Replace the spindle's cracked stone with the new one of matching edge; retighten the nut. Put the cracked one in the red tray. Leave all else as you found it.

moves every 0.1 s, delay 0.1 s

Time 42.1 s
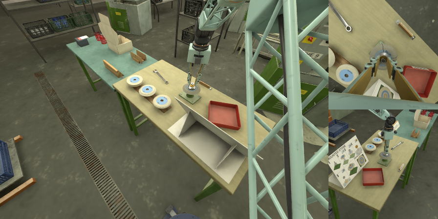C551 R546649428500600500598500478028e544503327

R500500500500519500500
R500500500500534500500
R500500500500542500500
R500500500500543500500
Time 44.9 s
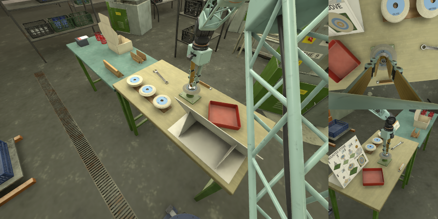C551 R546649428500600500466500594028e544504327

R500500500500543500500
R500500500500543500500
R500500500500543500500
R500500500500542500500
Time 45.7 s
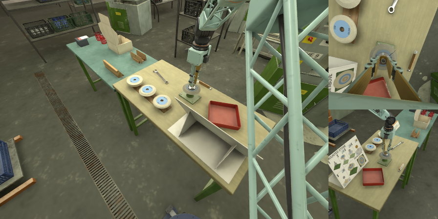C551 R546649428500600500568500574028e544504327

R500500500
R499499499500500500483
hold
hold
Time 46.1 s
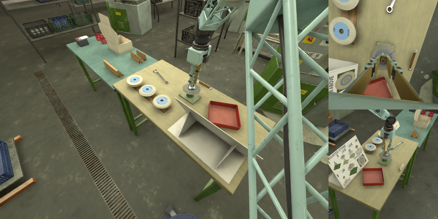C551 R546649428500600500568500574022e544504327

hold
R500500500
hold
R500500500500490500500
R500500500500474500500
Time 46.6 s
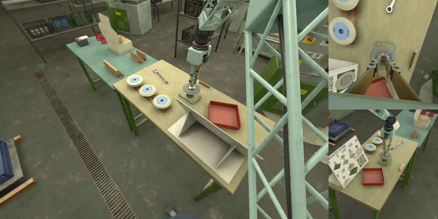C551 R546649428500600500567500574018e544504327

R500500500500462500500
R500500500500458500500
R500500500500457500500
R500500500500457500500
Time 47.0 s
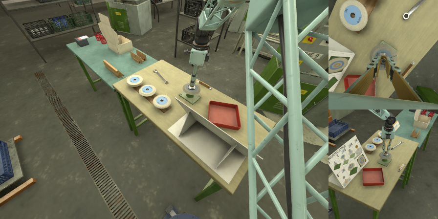C551 R546649428500600500519500598018e544504327

R500500500500457500500
R500500500500457500500
R500500500500457500500
R500500500500457500500
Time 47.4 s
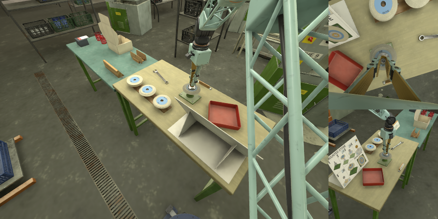C551 R546649428500600500458500591018e544504327

R500500500500457500500
R500500500500457500500
R500500499500457500500
R500500499500457500500
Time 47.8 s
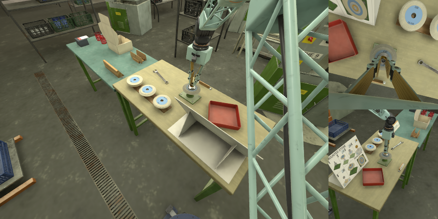C551 R546649428500600500413500549018e544503327

R500500499500457500500
R500500499500457500500
R500500499500457500500
R500500499500457500500
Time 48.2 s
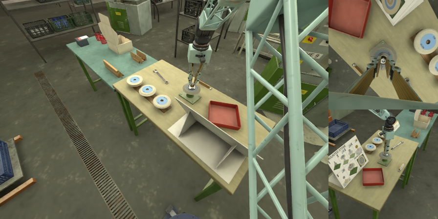C551 R546649428500600500401500489018e544503327

R500500499500458500500
R500500499500457500500
R500500499500457500500
R500500499500457500500
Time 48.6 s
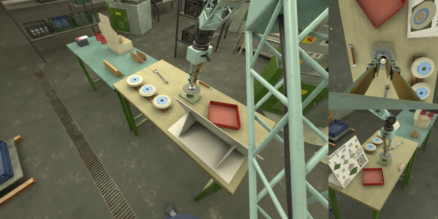C551 R546649428500600500426500433018e544504327

R500500499500458500500
R500500500500457500500
R500500500500457500500
R500500500500457500500
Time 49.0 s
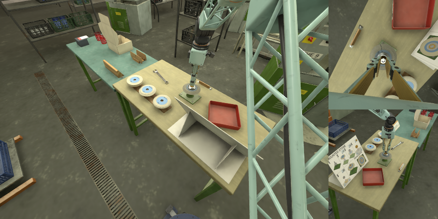C551 R546649428500600500479500402018e544504327

R500500500500457500500
R500500500500457500500
R500500500500457500500
R500500500500457500500
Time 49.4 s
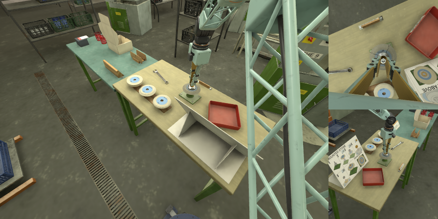C551 R546649428500600500533500405018e544504327

R500500500500458500500
R500500500500458500500
R500500500500457500500
R500500500500459500500
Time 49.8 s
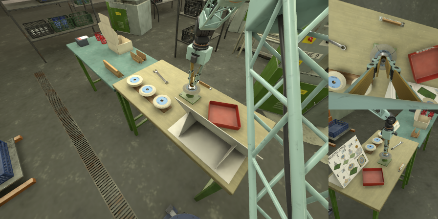C551 R546649428500600500586500448018e544504327

R500500500500473500500
R500500500500489500500
hold
hold
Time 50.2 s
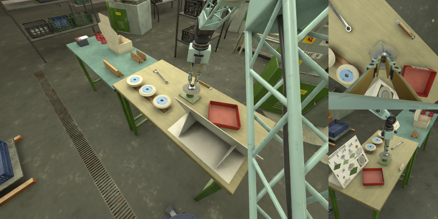C551 R546649428500600500598500479018e544504327

R500500500500500500510
hold
hold
hold
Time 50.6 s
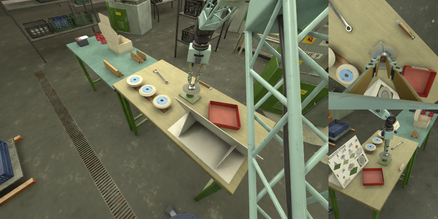C551 R546649428500600500598500479028e544504327

R500500500500502500500
R500500500500516500500
R500500500500532500500
R500500500500541500500
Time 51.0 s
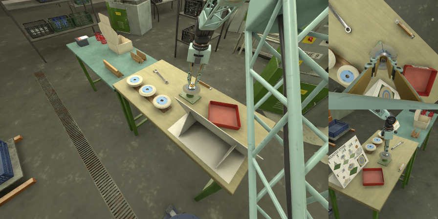C551 R546649428500600500593500464028e544504327

R500500500500543500500
R500500500500543500500
R500500500500543500500
R500500500500543500500
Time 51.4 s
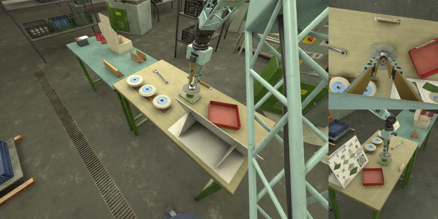C551 R546649428500600500555500417028e544504327

R500500500500543500500
R500500500500543500500
R500500500500543500500
R500500500500543500500
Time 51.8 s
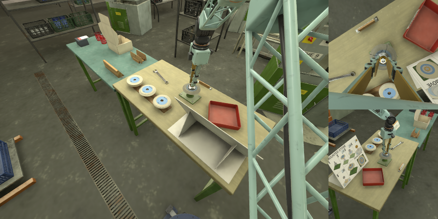C551 R546649428500600500496500400028e544503327

R500500500500543500500
R500500500500543500500
R500500500500543500500
R500500500500542500500
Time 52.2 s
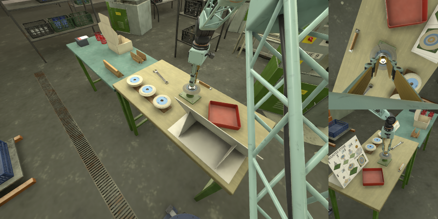C551 R546649428500600500438500421028e544503327

R500500500500542500500
R500500500500543500500
R500500500500543500500
R500500500500543500500
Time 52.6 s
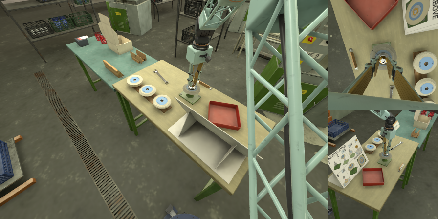C551 R546649428500600500404500472028e544503327

R500500500500543500500
R500500500500543500500
R500500500500543500500
R500500500500543500500
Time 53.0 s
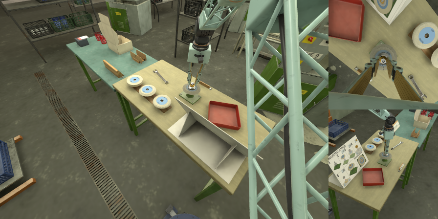C551 R546649428500600500406500533028e544503327

R500500500500543500500
R500500500500543500500
R500500500500542500500
R500500500500542500500
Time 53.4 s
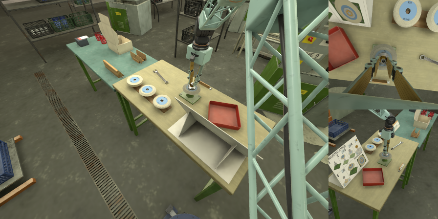C551 R546649428500600500443500582028e544503327

R500500500500543500500
R500500500500543500500
R500500500500543500500
R500500500500543500500
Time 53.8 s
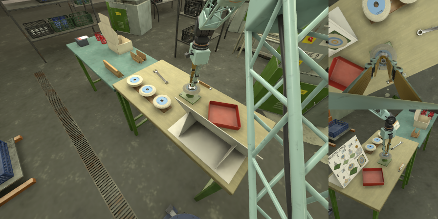C551 R546649428500600500501500600028e544504327

R500500500500543500500
R500500500500543500500
R500500500500536500500
R500500500500520500500
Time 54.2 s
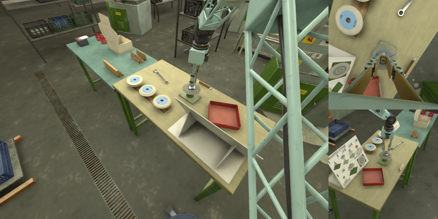C551 R546649428500600500559500581028e544504327

hold
hold
R500500500501500500483
hold
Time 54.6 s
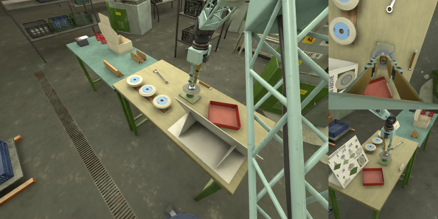C551 R546649428500600500567500574028e544504327

hold
hold
hold
hold
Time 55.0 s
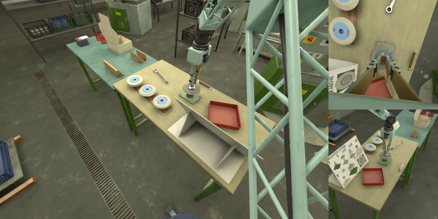C551 R546649428500600500568500574018e544503327

R500500500500493500492
R500500500500477500500
R500500500499463500500
R500500500499458500500
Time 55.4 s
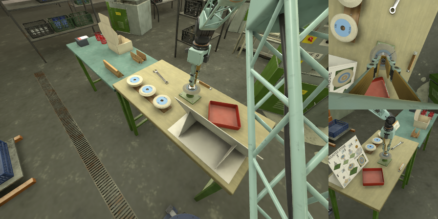C551 R546649428500600500551500586018e544503327

R499500500500458500500
R499500500500457500500
R499500500500457500500
R500500500500457500500
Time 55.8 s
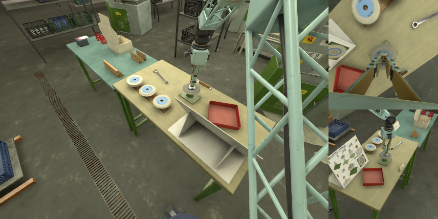C551 R546649428500600500491500600018e544503327

R500500499500457500500
R500500499500457500500
R499500499500457500500
R499500499500457500500
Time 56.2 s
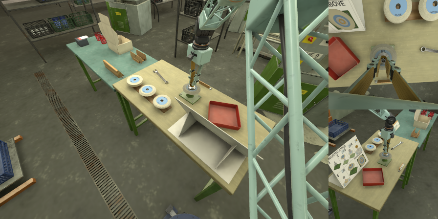C551 R546649428500600500434500575018e544503327

R499500499499457500500
R500500499499458500500
R500500499500458500500
R500500499500457500500
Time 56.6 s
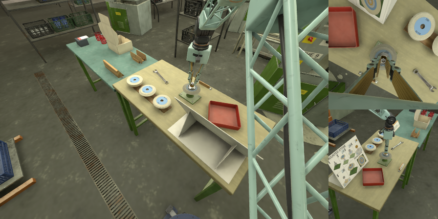C551 R546649428500600500403500524018e544503326

R500500499500457500500
R500500499499457500500
R500500499500457500500
R500500499500457500500
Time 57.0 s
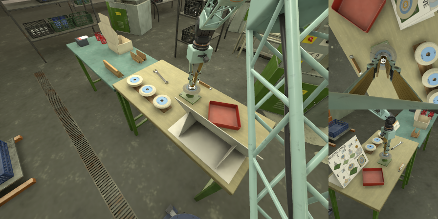C551 R546649428500600500408500462018e544503327

R500500499500457500500
R500500499499457499500
R500500499500457499500
R500500499500457500500
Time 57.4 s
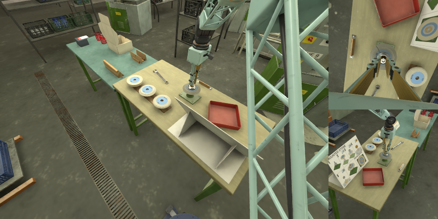C551 R546649428500600500447500415018e544503327

R501500499500457500500
R501500500500457500500
R500500500500458500500
R500500500500457500500
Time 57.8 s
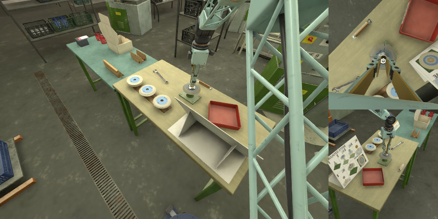C551 R546649428500600500507500400018e544503327

R500500500500457499500
R501500500500457499500
R500500500500457500500
R501500500500457500500
